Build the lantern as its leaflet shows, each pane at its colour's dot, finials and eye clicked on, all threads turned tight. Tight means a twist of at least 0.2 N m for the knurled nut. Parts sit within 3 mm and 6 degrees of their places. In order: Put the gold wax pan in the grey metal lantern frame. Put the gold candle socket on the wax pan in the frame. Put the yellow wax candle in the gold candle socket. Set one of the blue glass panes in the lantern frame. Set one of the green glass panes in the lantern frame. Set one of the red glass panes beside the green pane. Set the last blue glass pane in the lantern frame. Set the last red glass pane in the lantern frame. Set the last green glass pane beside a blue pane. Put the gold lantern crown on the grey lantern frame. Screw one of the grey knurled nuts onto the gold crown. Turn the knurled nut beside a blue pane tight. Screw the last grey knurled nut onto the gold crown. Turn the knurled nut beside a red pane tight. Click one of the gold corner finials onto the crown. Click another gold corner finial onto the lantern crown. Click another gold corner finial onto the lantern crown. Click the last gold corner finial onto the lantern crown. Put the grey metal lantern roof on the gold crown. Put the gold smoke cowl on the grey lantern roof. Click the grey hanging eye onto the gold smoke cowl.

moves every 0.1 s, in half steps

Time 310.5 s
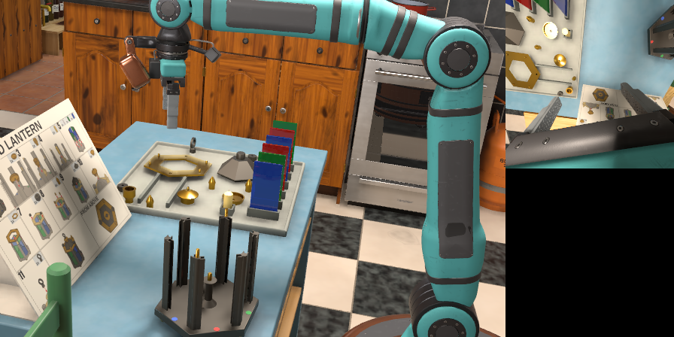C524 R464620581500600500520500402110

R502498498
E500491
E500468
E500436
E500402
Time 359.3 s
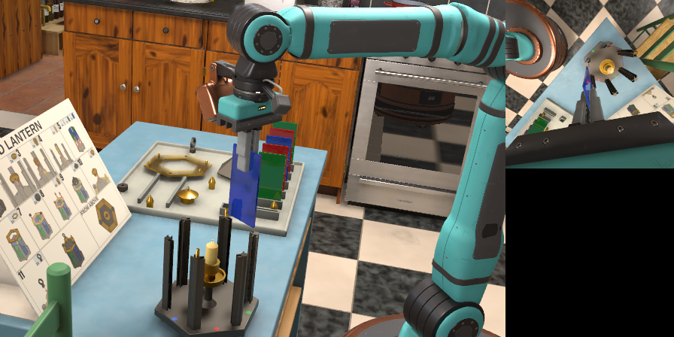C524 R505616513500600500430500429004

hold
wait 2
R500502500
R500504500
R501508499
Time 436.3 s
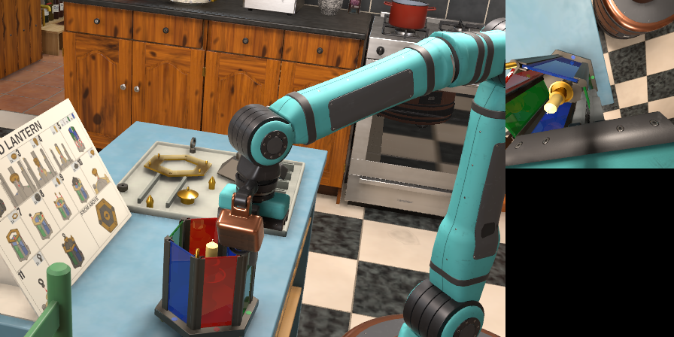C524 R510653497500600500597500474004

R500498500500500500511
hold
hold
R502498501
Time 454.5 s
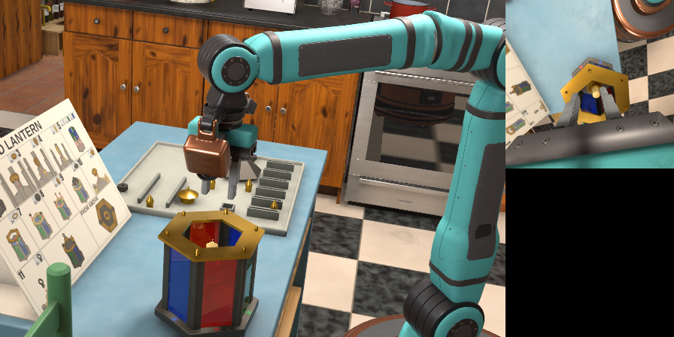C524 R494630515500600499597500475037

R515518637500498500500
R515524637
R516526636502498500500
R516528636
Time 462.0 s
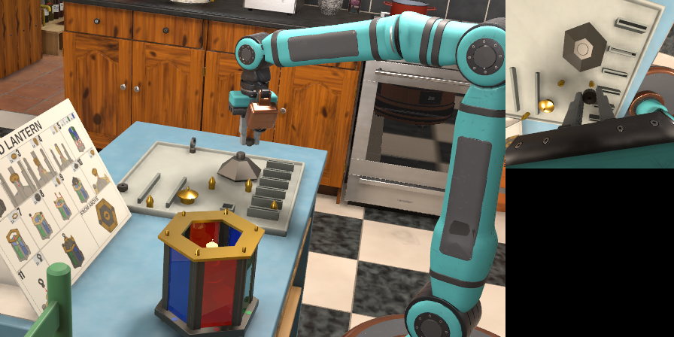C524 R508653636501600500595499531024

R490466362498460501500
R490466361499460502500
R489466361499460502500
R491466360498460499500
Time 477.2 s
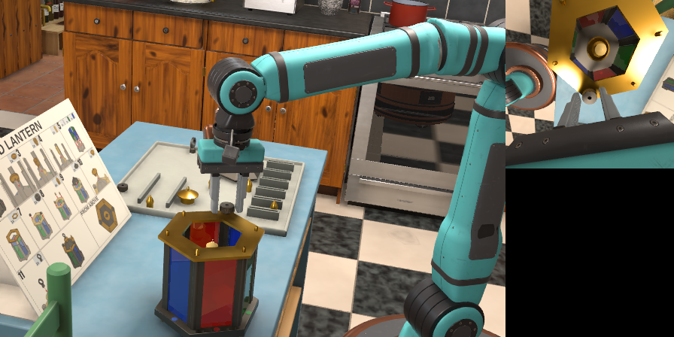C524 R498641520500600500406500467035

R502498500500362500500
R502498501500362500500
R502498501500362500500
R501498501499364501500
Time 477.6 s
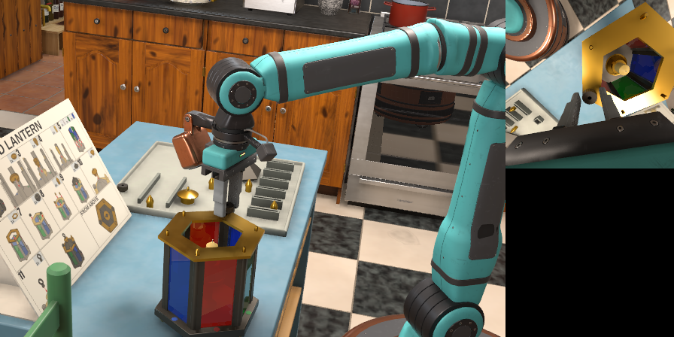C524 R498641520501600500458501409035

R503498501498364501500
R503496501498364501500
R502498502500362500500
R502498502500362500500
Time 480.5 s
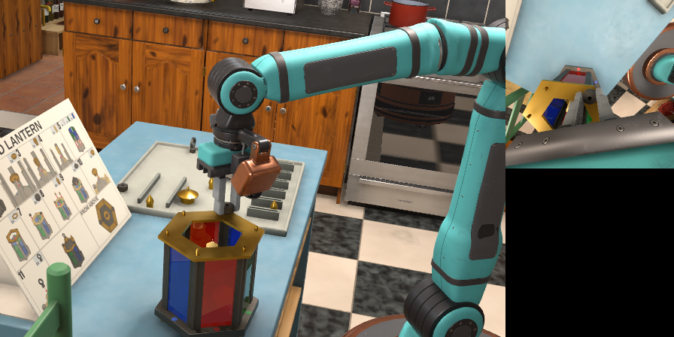C524 R498641520500600500587500549024

R502498501500640500500
R502498501500638500500
R502498502500638500500
R502498502500640500500
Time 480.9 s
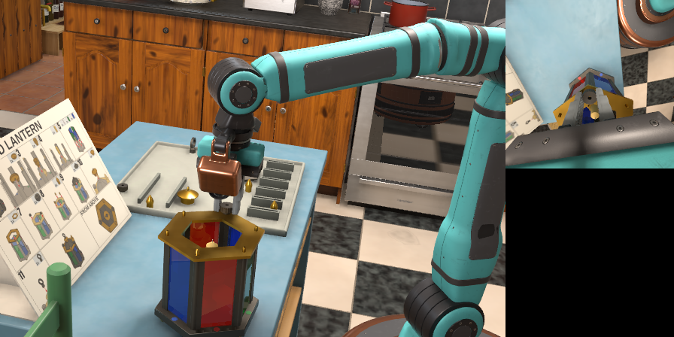C524 R498641520500600500596500471024

R501498502500640500500
R501498502500640500500
R501498502500638500500
R502498501500638500500
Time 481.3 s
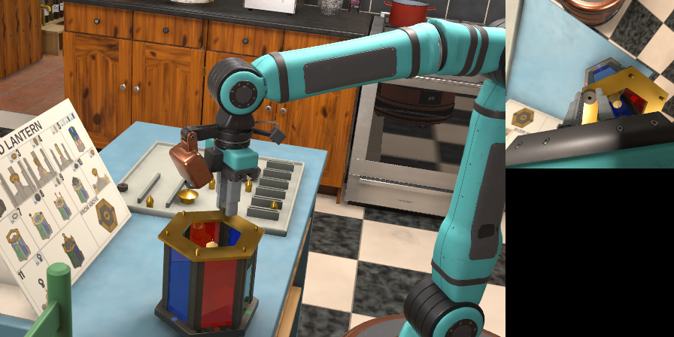C524 R498641520500600500544500410024

R502498501500640500500
R502498501500640500500
R502498502500640500500
R502498502500638500500
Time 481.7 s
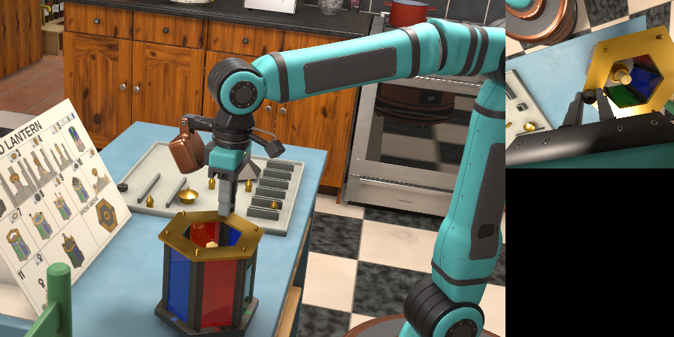C524 R498641520500600500465500406024

R501498502500638500500
R501498502500638500500
R501498501500640500500
R502498501500640500500
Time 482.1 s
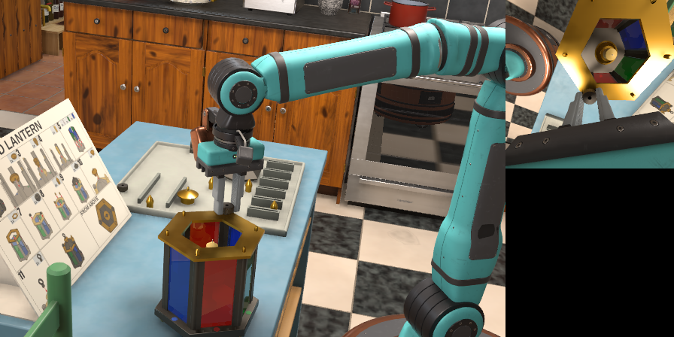C524 R498641520500600500408500460024

R502498501500640500500
R502498500500640500500
R502498502500638500500
R502498502500638500500
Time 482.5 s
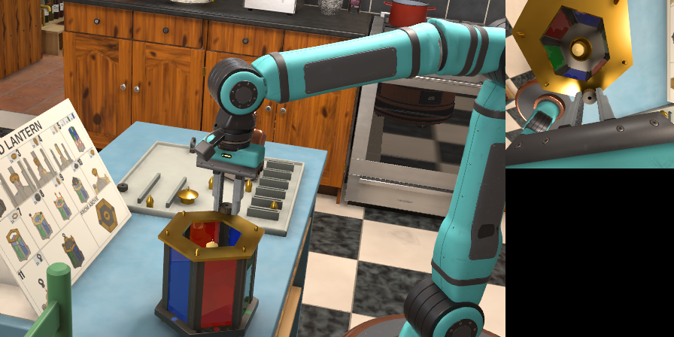C524 R498641520500600500408500540024

R501498502500624500511
R501498502500548500500
R501498501500462500500
R502498501500394500500
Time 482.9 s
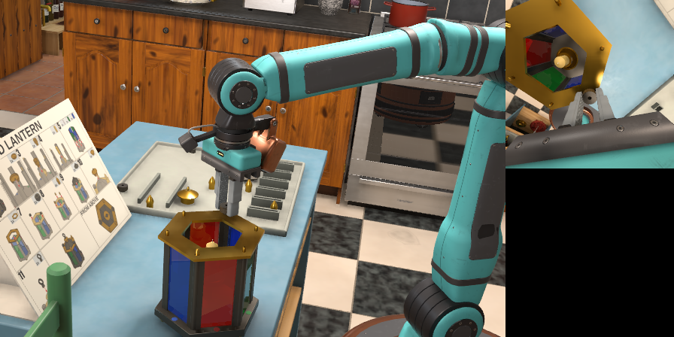C524 R498641520500600500434500575024

R501498501500368500500
R501498502500360500500
R503498501500358500500
R502498500500358500500
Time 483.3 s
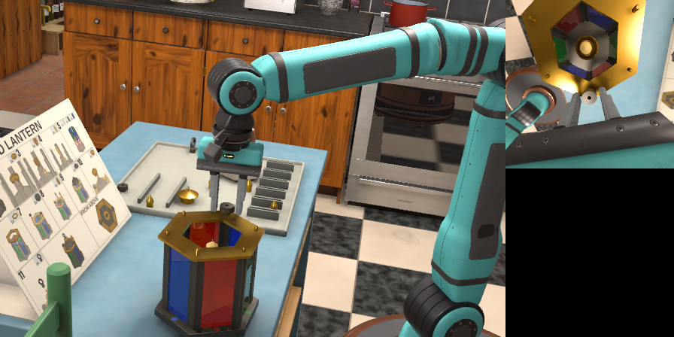C524 R498641520500600500400500501035

R502498500500358500500
R502498500500358500500
R502498501499358502500
R502496501499358502500
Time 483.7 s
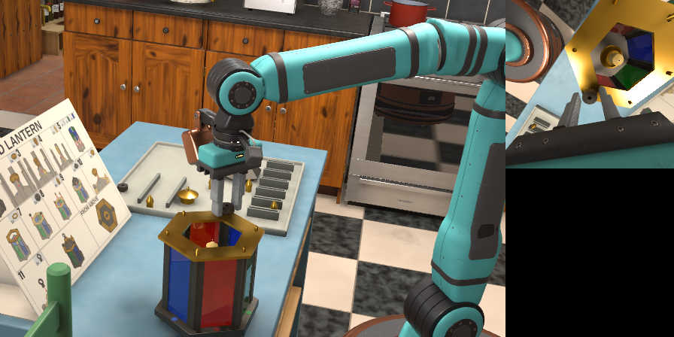C524 R498641520501600500432501427035

R501496501499358501500
R503498501500358500500
R503498501500358500500
R502498500500358500500
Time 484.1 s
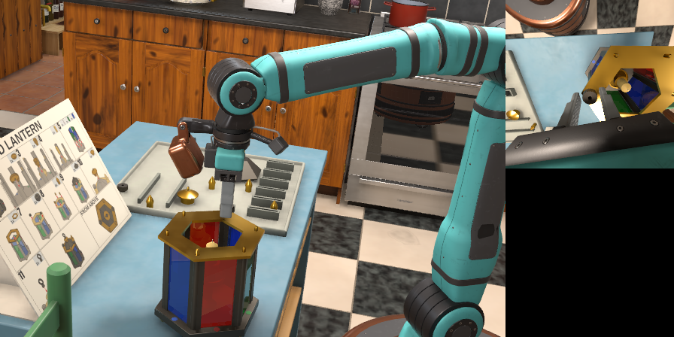C524 R498641520500600500508500400035

R502498500500360500500
R502498501500360500500
R502498501498358499500
R502498501498358499500
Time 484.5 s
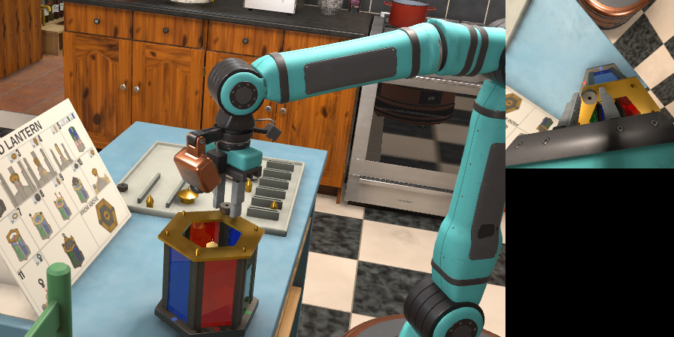C524 R498641520500600501579500438035

R501498502499358498500
R501498502500358500500
R502498501500358500500
R502498500500358500500
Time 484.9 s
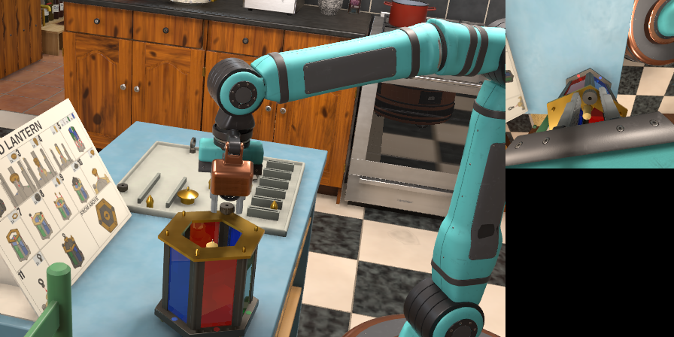C524 R498641520500600500599500517035

R502498500500360500500
R500498500500360500500
R502496501500358500500
R501496501500358500500
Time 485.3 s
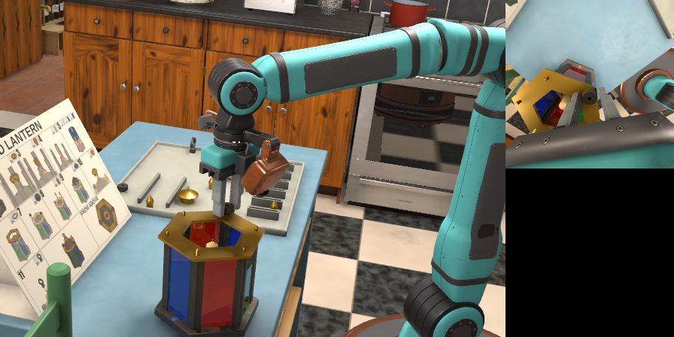C524 R498641520500600500555500584035

R503498501500366500500
R502498499500404500500
hold
hold
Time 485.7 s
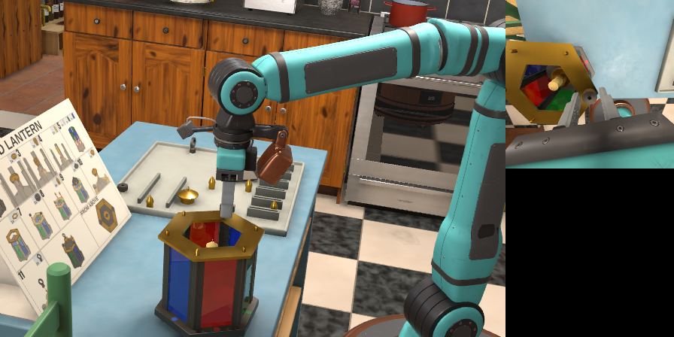C524 R498641520500600500496500600035

hold
R502498502
R502498502500500500500
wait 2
R502498500500544500465
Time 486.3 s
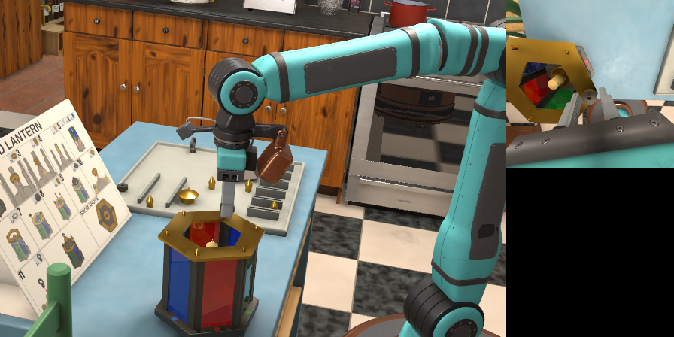C524 R498641520500600500495500600035

R502498500500590500500
R502498500500624500500
R502498502500636500500
R501498502500638500500
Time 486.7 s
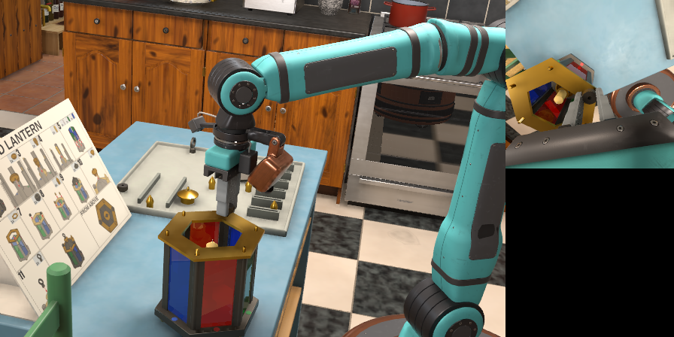C524 R498641520500600500552500586024

R501498502500640500500
R501498501500640500500
R502498501500640500500
R502498501500640500500
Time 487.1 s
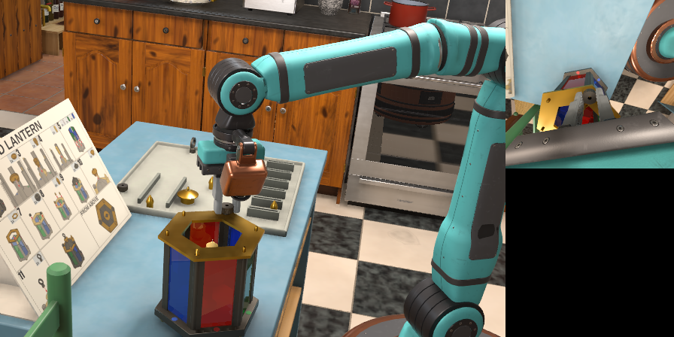C524 R498641520500600500598500521024

R502498502500638500500
R502498502500638500500
R502498502500638500500
R501498502500640500500
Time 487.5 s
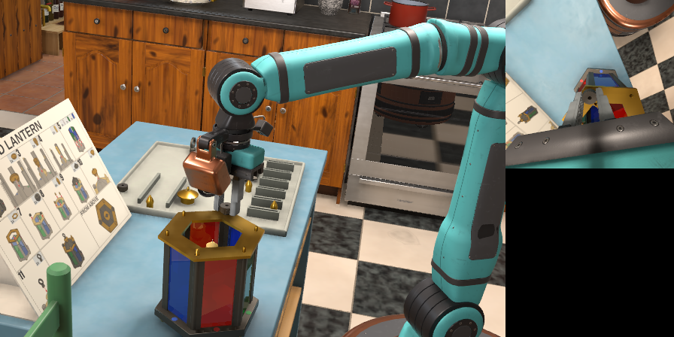C524 R498641520500600500583500444024

R501498502500640500500
R501498501500640500500
R502498501500640500500
R502498501500638500500
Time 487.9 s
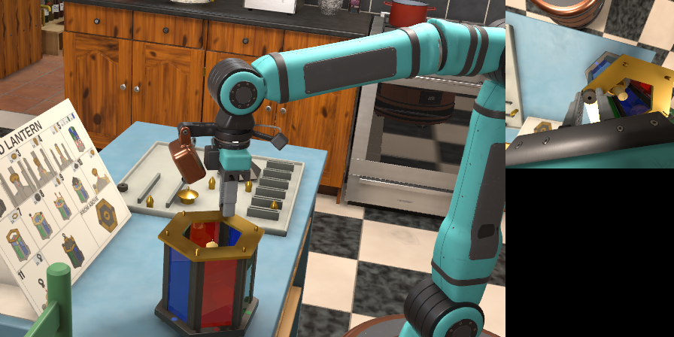C524 R498641520500600500516500401024

R502498502500638500500
R502498502500638500500
R502498501500640500500
R501498502500640500500
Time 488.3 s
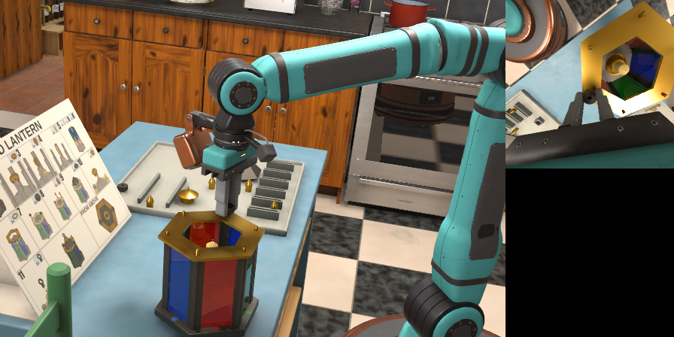C524 R498641520500600500439500421024

R501498502500640500500
R502498501500640500500
R502498501500638500500
R502498501500638500500
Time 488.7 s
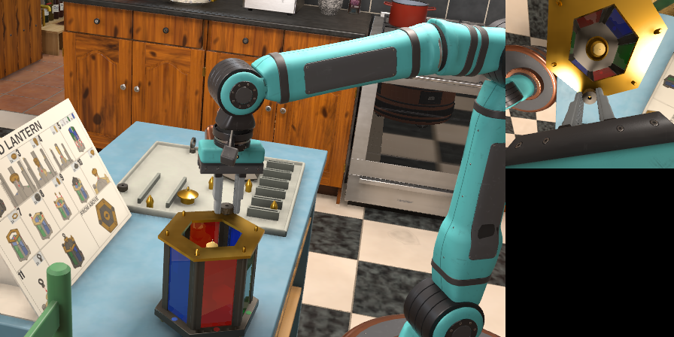C524 R498641520500600500401500490024

R502498502500638500500
R502498502500640500500
R502498501500626500511
R501498502500550500500
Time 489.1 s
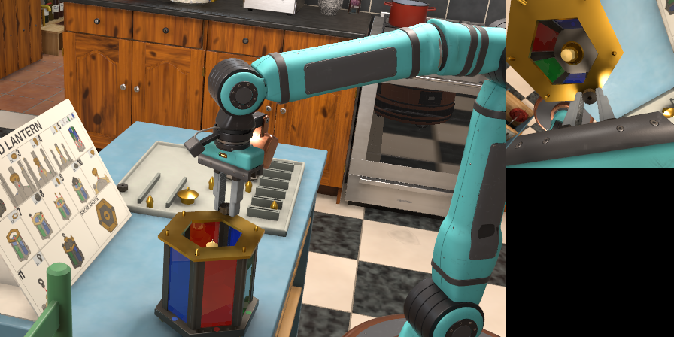C524 R498641520500600500423500564025

R501498502500464500500
R501498501500398500500
R503498500500372500500
R503498501500364500500
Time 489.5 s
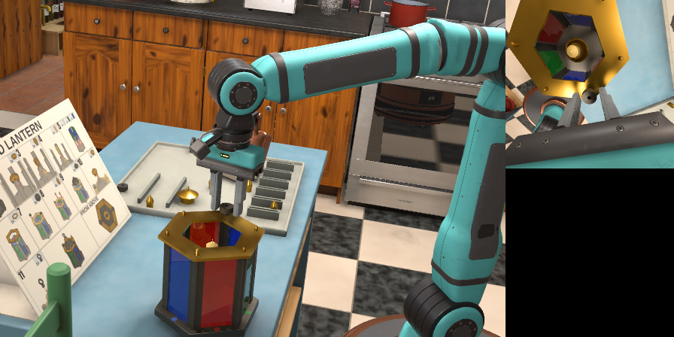C524 R498641520500600500406500533035

R502498499500362500500
R502498500500362500500
R502498500500362500500
R502498501500362500500
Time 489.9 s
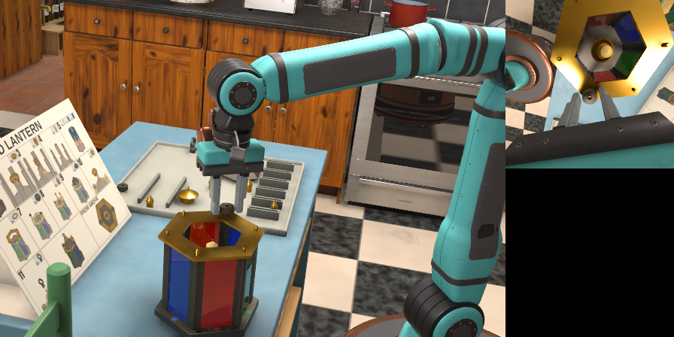C524 R498641520500600500411500455035

R502498501500362500500
R502498501500362500500
R501496502498364501500
R501496502498364501500
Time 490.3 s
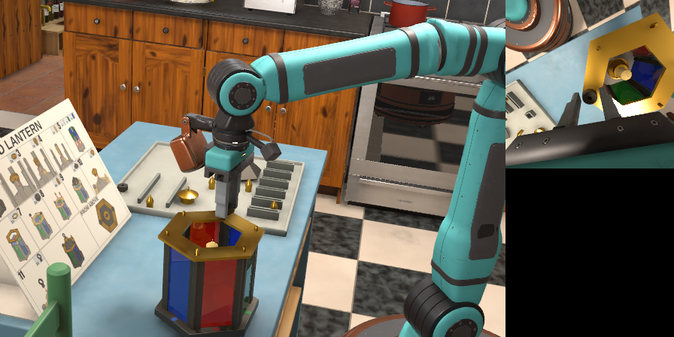C524 R498641520500600501471501404035

R502498501498364501500
R502498500500362500500
R502498500500362500500
R502498501500362500500
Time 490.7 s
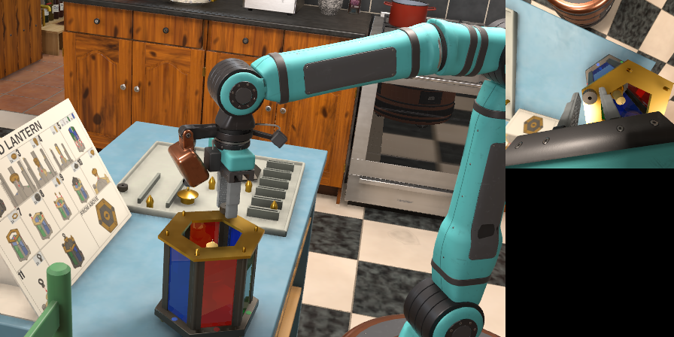C524 R498641520500600500539500408035

R502498501500362500500
R502498501500362500500
R501498502499364498500
R501498502499364498500
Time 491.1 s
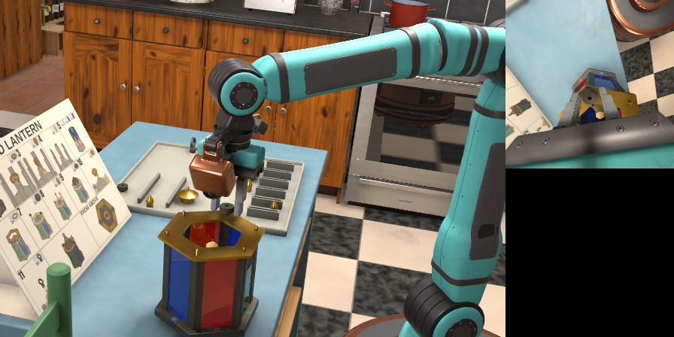C524 R498641520500600500597500474035

R502498501500364500500
R502498500500362500500
R502498500500362500500
R500498500500362500500
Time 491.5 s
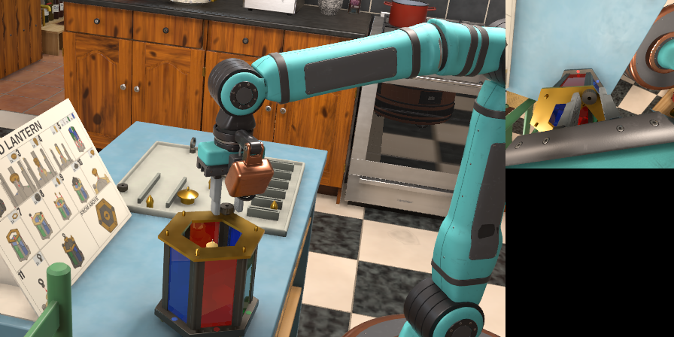C524 R498641520500600500586500552035

R502498501500362500500
R501498501500362500500
R503498500500370500500
R502498499500408500500
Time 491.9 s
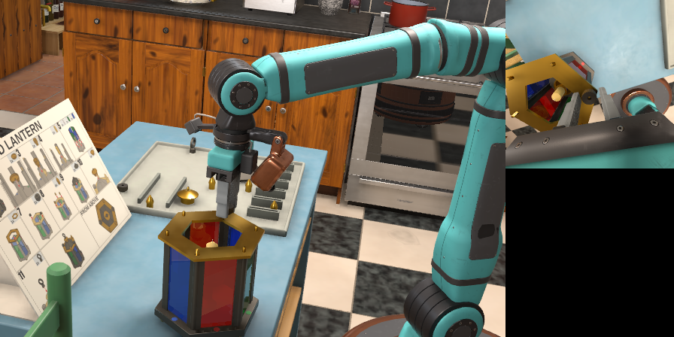C524 R498641520500600500523500597035

hold
hold
R502498502500496500500
hold
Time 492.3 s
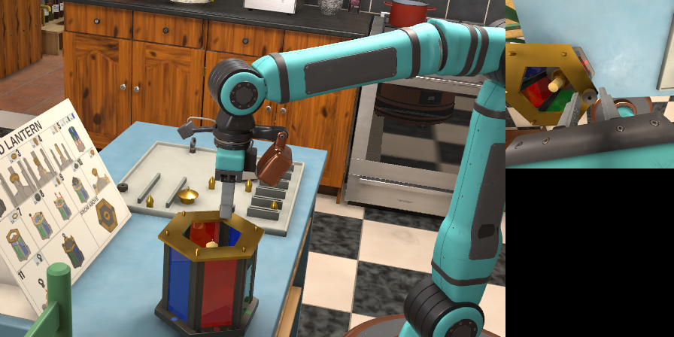C524 R498641520500600500502500600035

hold
hold
R502496500500542500465
R502498500500586500500
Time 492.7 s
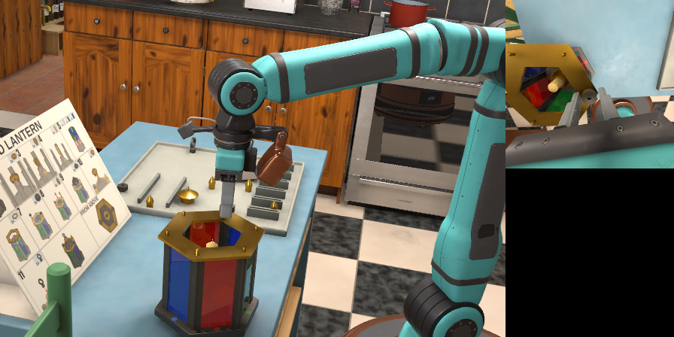C524 R498641520500600500506500600024

R500498502500618500500
R500498502500630500500
R501498502500632500500
R501498502500632500500
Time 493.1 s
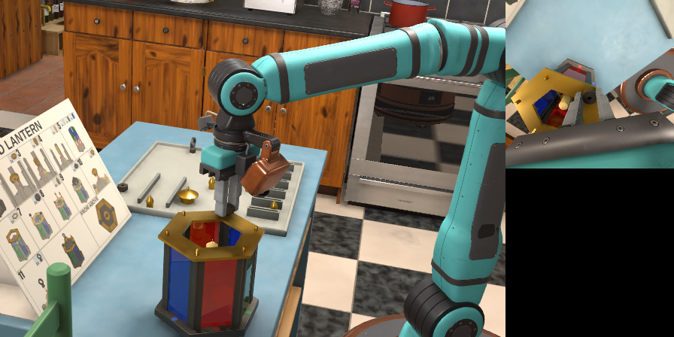C524 R498641520500600500570500571024

R501498501500632500500
R502498501500632500500
R501498503500632500500
R502498502500632500500
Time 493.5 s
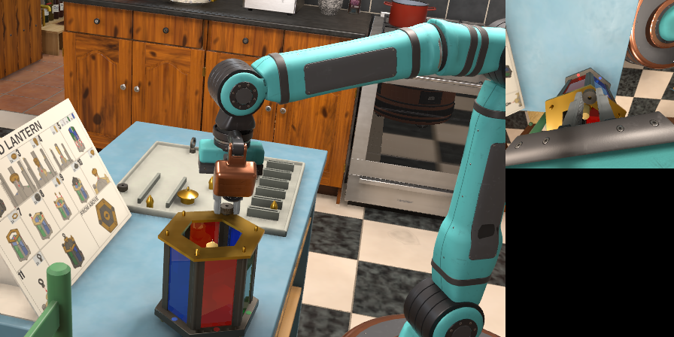C524 R498641520500600500600500502024

R502498502500632500500
R502498502500632500500
R501498502500632500500
R501498502500632500500
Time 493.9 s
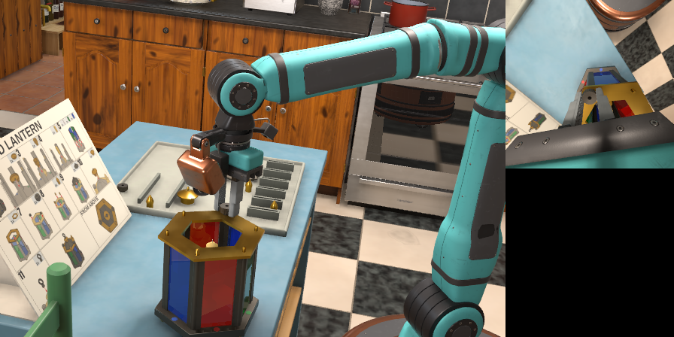C524 R498641520500600500573500432024

R501498501500632500500
R502498501500632500500
R502498501500632500500
R501498502500632500500
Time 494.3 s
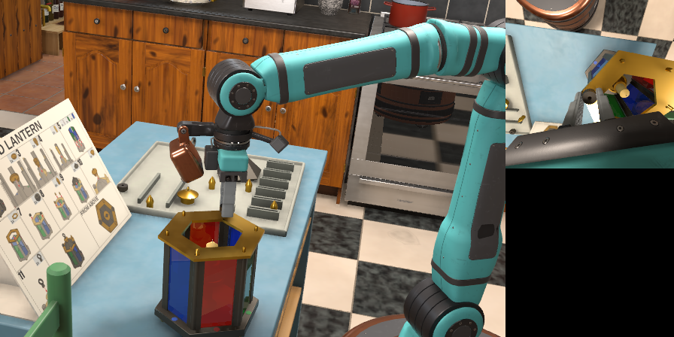C524 R498641520500600500505500400024

R502498502500632500500
R502498502500632500500
R503498501500632500500
R503498501500630500500
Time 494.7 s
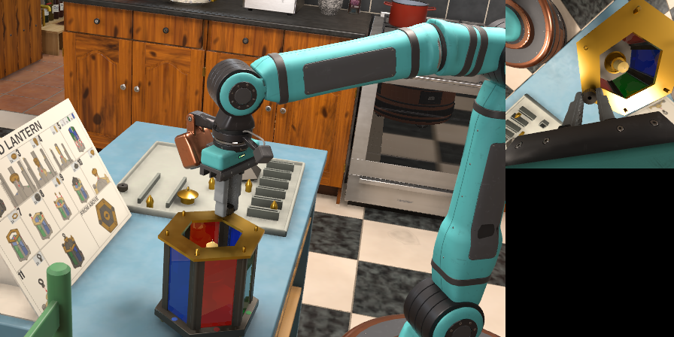C524 R498641520500600500434500425024

R501498502500624500500
R502496501500618500500
R502496501500616500500
R502496501500608500500
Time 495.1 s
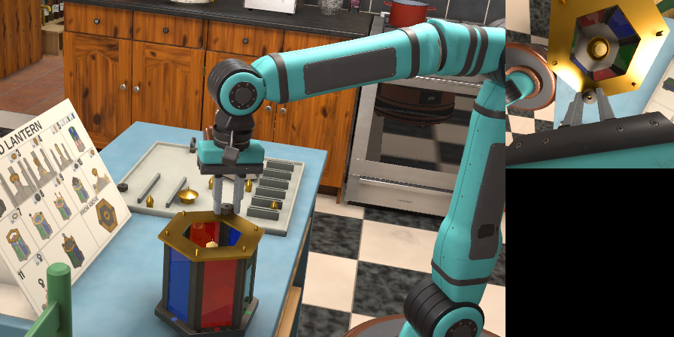C524 R498641520500600500401500485025

R502498500500578500500
hold
hold
hold
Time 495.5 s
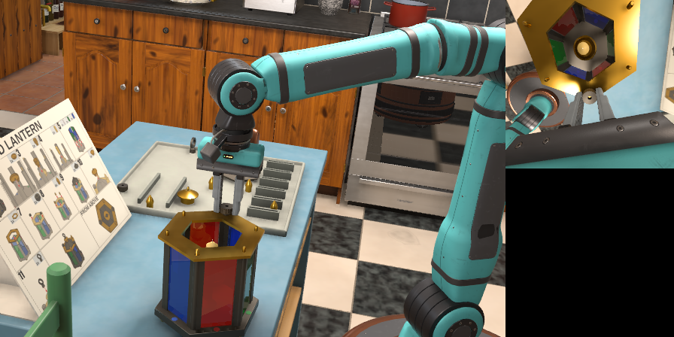C524 R498641520500600500402500518024

hold
hold
R502498500500516500500
R502498500500528500500
R502498502500528500500
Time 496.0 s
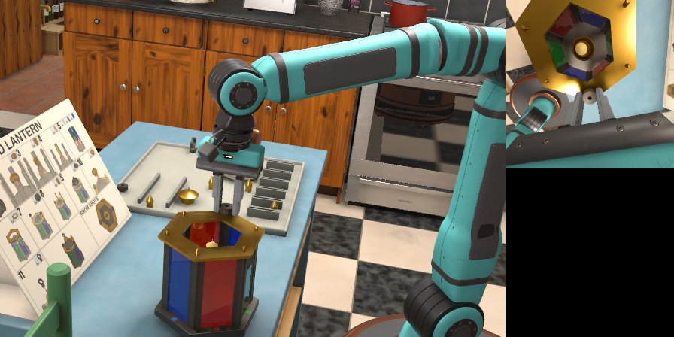C524 R498641520500600500403500525024

hold
hold
hold
hold
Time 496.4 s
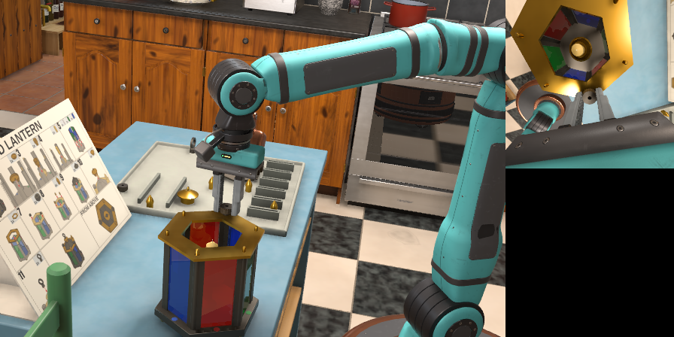C524 R498641520500600500405500531024

R501498502500516500500
R501498502500528500500
R500498500500526500500
hold
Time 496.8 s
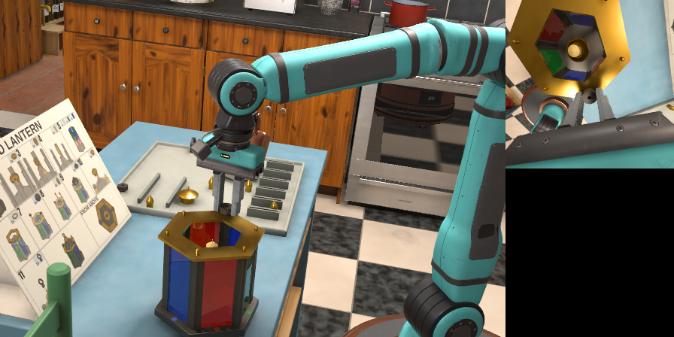C524 R498641520500600500409500541024

hold
hold
hold
R500498500500502500513
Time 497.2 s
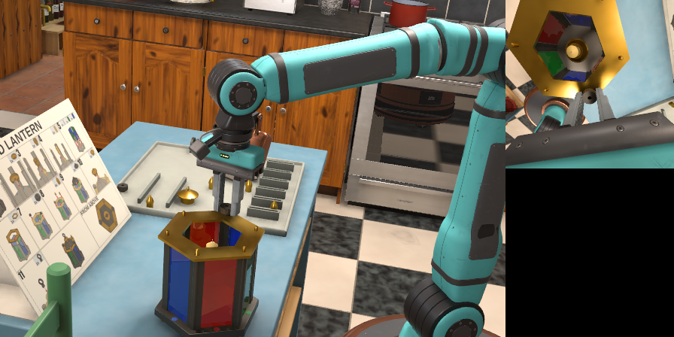C524 R498641520500600500410500543024

hold
hold
hold
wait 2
R503478501
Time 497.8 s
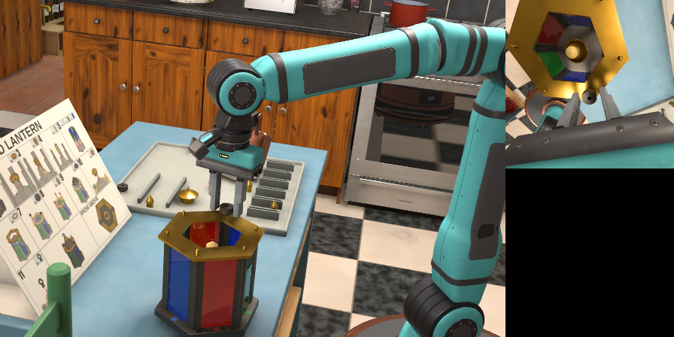C524 R498641520500600500410500544037

R503456501
R500426504500498500500
R494414514500492500500
R472426544500474500500
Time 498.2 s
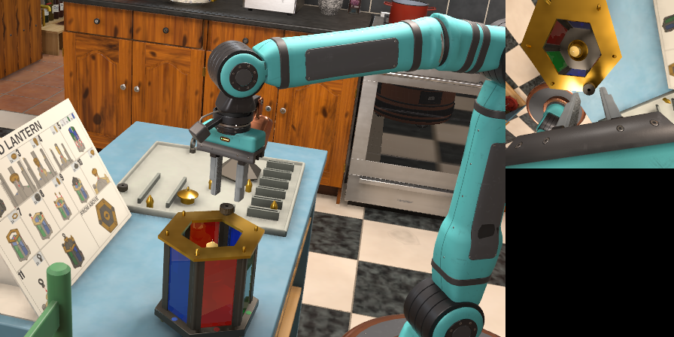C524 R498634520500600500410500543037

R450452578500454500500
R431486605500440500500
R425510616500434500500
R424524621500430502500
